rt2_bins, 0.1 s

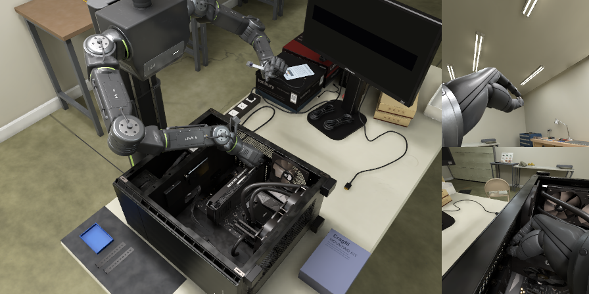R 555 16 164, -3 61 -79, 100 0 -3, 0, tips 13 28 105, 14 45 106, 5 37 59, -8 35 53, -17 33 48. L 500 116 426, 42 -91 0, -35 -16 -92, 0, tips 12 -30 104, 13 -47 106, 5 -37 59, -8 -34 53, -18 -33 48. Base. Camera 1058 -730 1169, -46 50 -73, 75 66 -2

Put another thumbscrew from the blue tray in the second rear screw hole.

0 128 127 129 128 128 128 255 128 128 128 128 128 128 128 128 128 128 128 128 128 128 128 128 128 128 128 128 128 255 128 128 128 128 128 128 128 128 128 128 128 128 128 128 128 128 128 128
